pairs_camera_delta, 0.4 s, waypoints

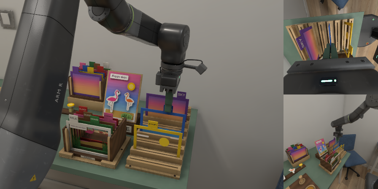R 85 42 780, -4 92 40, -26 38 -89, 2. Camera 518, 4 -91 -40

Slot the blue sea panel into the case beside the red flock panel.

position x=+1 y=-35 z=-15 grip=-2
